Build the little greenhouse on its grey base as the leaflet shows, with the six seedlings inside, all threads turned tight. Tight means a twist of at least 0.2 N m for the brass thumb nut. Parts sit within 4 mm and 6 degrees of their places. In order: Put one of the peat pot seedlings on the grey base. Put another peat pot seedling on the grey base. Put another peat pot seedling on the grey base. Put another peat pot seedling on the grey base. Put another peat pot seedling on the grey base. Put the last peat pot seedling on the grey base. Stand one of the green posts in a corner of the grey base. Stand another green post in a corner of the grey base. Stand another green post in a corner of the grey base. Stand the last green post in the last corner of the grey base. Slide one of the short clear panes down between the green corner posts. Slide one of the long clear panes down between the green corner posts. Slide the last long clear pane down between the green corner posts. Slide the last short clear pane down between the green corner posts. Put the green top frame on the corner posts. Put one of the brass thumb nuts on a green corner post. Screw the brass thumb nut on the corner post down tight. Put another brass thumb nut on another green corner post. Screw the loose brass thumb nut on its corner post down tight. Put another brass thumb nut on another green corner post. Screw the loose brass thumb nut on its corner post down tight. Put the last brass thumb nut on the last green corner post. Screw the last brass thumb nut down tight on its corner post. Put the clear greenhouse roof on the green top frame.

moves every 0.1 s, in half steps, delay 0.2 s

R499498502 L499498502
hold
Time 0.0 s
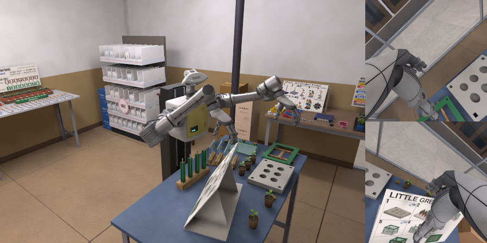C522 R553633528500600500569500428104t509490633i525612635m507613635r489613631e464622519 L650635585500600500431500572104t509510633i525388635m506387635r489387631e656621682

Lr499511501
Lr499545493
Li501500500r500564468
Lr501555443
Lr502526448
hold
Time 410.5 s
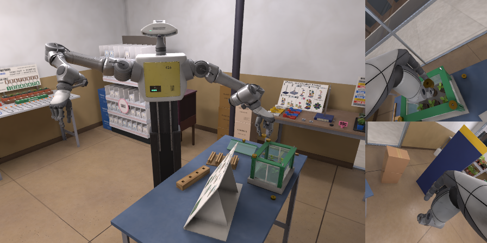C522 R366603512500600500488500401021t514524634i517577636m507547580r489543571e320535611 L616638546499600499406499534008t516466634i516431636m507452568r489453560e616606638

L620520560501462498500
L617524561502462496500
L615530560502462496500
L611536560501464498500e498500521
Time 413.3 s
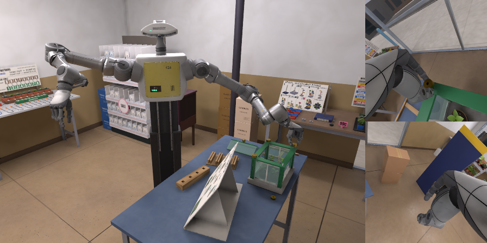C522 R367603512500600500488500401021t514524634i517577636m507547580r489543571e320535611 L661666569504600500401504484008t516466634i516431636m507452568r489453560e612612652

L499508502t501487496
Lt501487496
Lt501487496
Lt501487496
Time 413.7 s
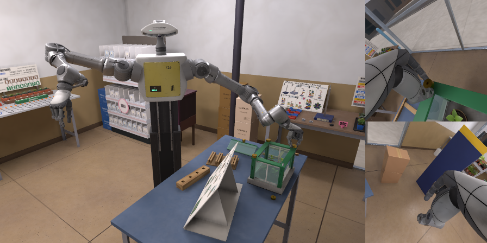C522 R366603512500600500488500401021t514524634i517577636m507547580r489543571e320535611 L661667569504600500401504484008t516466634i516431636m507452568r489453560e611613652

Lt501487496
Lt501487496
Lt501487496
L499500502500506500500t501483495i503518494
L499500502500520500500t501482494i503519493
L498500504500540500500t501482494i503520493e510470537
L498500504503562499500t501481494
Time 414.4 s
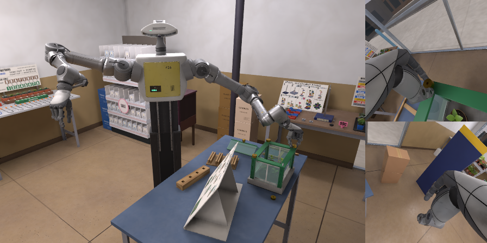C522 R366603512500600500488500401021t514524634i517577636m507547580r489543571e320535611 L661667569504600500401504490008t516466634i516431635m507452568r489453560e612612654

L500500504503576499500t501481494
L501500503502582501500t501482494e515434553
L499500502502584501500t501482494
L499500502503582499500t501482494
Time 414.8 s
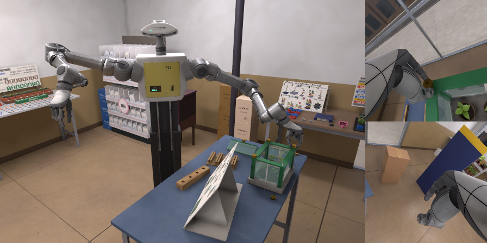C522 R366603512500600500488500401021t514524634i517577636m507547580r489543571e320535611 L661667569504600500409504542008t516466634i516432635m507452568r489453560e615600665

L499500502502578501500t501482494
L497500501502574501500t501482494e526398484
L499500502500556500500t501482494
L499500502499526502500t501481494
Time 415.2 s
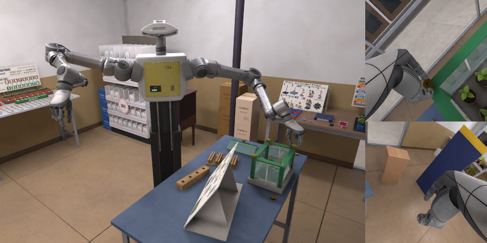C522 R367603512500600500488500401021t514524634i517577636m507547580r489543571e320536611 L661667569505600500448502585008t516466634i516432635m507452568r489453560e620581667

L498498504499506502500t501481494
Lt501481494
Lt501481494
L499500502t501481494
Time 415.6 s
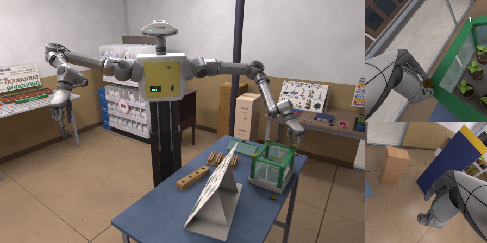C522 R367603512500600500488500401021t514524634i517577636m507547580r489543571e320536611 L661667569504600499458502591008t516466634i516432635m507452568r489453560e621575665

Lt501490497i502510497
Lt500499500i500500501
Lt500501500i500499500
hold
Lt500501500i500500499
Lt500501500i500499500
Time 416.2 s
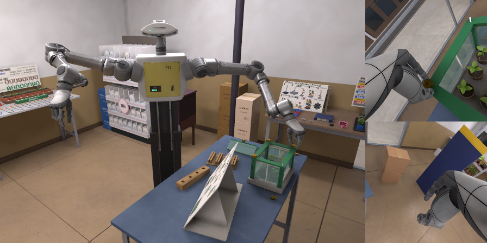C522 R366603512500600500488500401021t514524634i517577636m507547580r489543571e320536611 L661667569504600499458502591011t516468634i516430636m507452568r489453560e621575665

Lt499505500i500495500m500500501
Lt499506500i500495500m500500502r500502505
Lt499505500m500502508r500503507
Lt500502500i500499500m500502508r500503507
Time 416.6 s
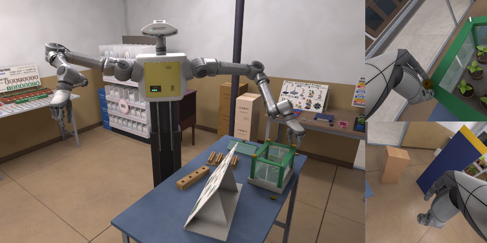C522 R367603512500600500488500401021t514524634i517577636m507547580r489543571e320535611 L661667569504600499458502591018t515473634i516425636m507452569r489455563e621575665

Lm499501508r500501506
Lm499499505
Lm500500502r500500503
Lm500500502
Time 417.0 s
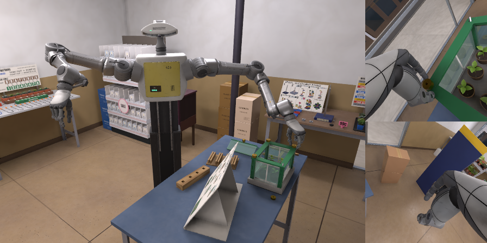C522 R367603512500600500488500401021t514524634i517577636m507547580r489543571e320535611 L661667569504600499458502591019t515474634i516424636m507454578r489456570e621575665

Lm500500502
hold
hold
L495496502
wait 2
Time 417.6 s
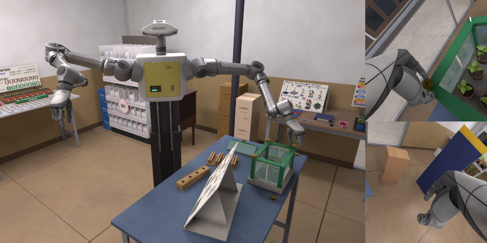C522 R367603512500600500488500401021t514524634i517577636m507547580r489543571e320535611 L661667569504600499458502591019t515474634i516424636m507453580r489457571e621575665

hold
hold
Le494530512
Le485562524
Le477584526
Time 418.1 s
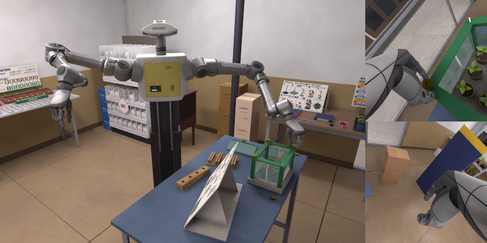C522 R367603512500600500488500401021t514524634i517577636m507547580r489543571e320536611 L661667569504600499458502591019t515474634i516424636m507453580r489457571e620577666

Le471596521
Le464602513
Le459606501
Le454610489
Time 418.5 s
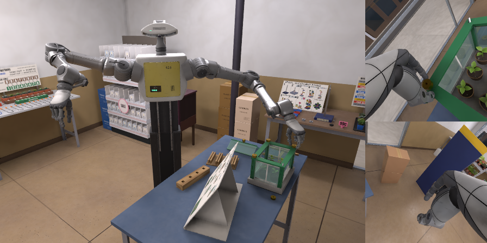C522 R367603512500600500488500401021t514524634i517577636m507547580r489543571e320535611 L661667569504600499458502591019t515474634i516424636m507453580r489457571e614597671

Le450608479
Le448602466
Le445598451
Le451582447
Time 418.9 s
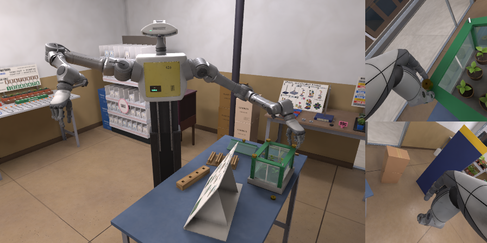C522 R367603512500600500488500401021t514524634i517577636m507547580r489543571e320536611 L660667569504600499458503591019t515474634i516424636m507453580r489457571e603620668

hold
hold
hold
hold
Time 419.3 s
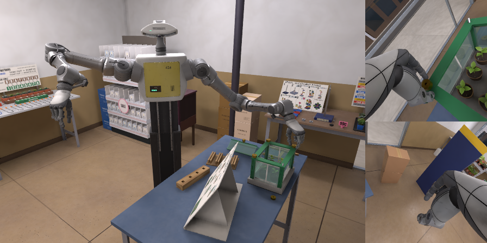C522 R366603512500600500488500401021t514524634i517577636m507547580r489543571e320536611 L660667569504600499458502591019t515474634i516424636m507453580r489457571e597630661

L504494502500494504500
L506490501501484507500e499506479
L504492500502462505500
L502496501501442503500
